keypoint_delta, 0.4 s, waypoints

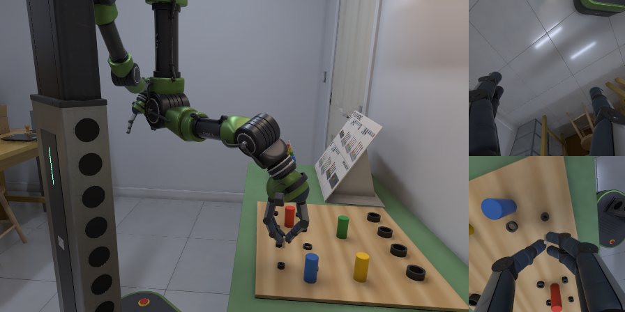R 120 362 667, 0 100 -1, -96 0 28, 0, tips 0 -9 145, 12 7 147, -12 6 146. L -491 334 1743, 0 100 0, -70 0 -71, 126, tips 0 75 145, 12 -74 147, -12 -74 147. Base. Camera 433, 1 26 97, 100 -2 0

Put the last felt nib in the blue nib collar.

R531450661499501505498500489t500501500i500498499m500500500 L500501501 B500500500
